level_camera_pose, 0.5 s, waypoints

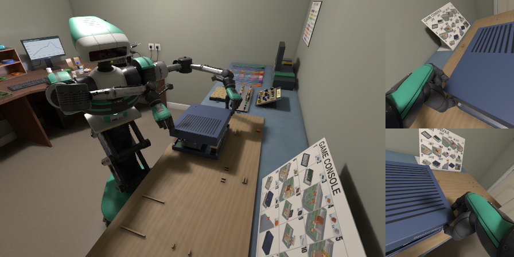R -106 514 768, 29 96 -2, 40 -14 -91, 16, tips 12 27 123, 14 71 125, 7 45 63, -11 43 56, -22 41 51. L 200 519 939, -15 96 -23, -42 15 89, 19, tips 11 -24 124, 14 -70 125, 7 -45 62, -10 -43 56, -22 -42 51. Base. Camera 644, -1 55 83, 100 1 0
R473628442529596498540486409016t500500500i500500500m500500500r500500500l500500500 L550630485485596477458515589019t500500500i500500500m500500500r500500500l500500500 B500500500

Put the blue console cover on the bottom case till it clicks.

R476634442530595502544488411002t503513497i503484496m500499501l501499501 L548633486486597478455514588003t508483496i503516496r500501500
